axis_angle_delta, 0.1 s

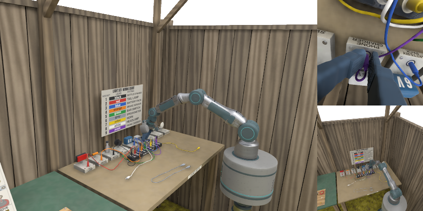R 812 59 890, 31 9 -95, 9 99 12, 10. Base. Camera -177 1619 1619, 47 -85 -23, -87 -49 5

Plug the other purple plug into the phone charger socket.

position: -0.2 -0.1 -1.6; rotation: 0.01 1.00 -0.01 0.8; gripper: 0.6
base: 0.0 0.0 0.0
